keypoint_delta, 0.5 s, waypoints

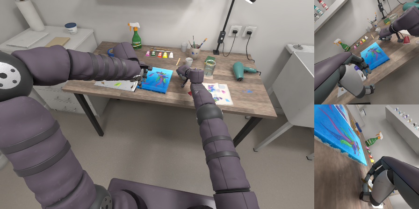R 181 706 868, 13 86 50, -62 -32 72, 0, tips 17 30 122, 17 50 123, 7 37 67, -9 35 59, -23 35 53. L -82 525 603, 0 100 -1, -21 -1 -98, 30, tips 15 -19 140, 24 -64 141, 7 -65 141, -9 -32 70, -23 -32 62. Camera 715, 0 76 65, 100 0 0

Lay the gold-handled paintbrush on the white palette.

R500500500504503495495498506t500495500i499510500m500498512r500497510l501497508 L500500500501500505499500496t500500500i500499500r500500500l500500500
